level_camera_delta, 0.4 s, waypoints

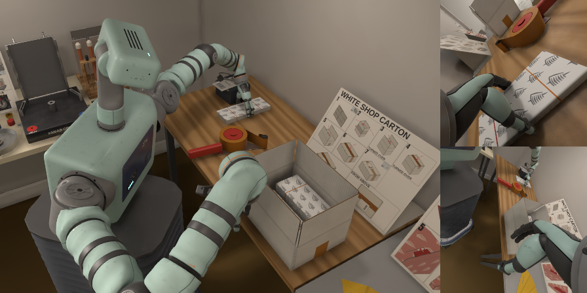R 44 705 596, -6 98 -20, 26 21 94, 53, tips 13 6 104, 18 72 105, 4 72 105. L 100 980 1440, -1 100 3, -50 -3 87, 81, tips 13 8 103, 18 -86 105, 4 -85 105. Base. Camera 997, 0 64 77, 100 0 0

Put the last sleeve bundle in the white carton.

R500500500500500500499t500501500i500501500m500500500 L502458487499503499485t501474501i499521503m500511500 B500500500
